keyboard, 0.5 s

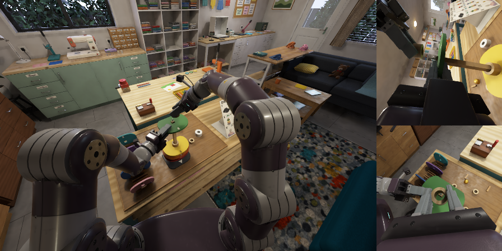R -65 360 473, -69 71 13, 19 0 98, 36. L -98 435 435, 48 0 88, 0 100 0, 13. Base. Camera 756, 0 69 72, 100 0 0

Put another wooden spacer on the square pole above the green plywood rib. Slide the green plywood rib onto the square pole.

R> a11 f30 w1 i1 j4 x10 L> f15 x13
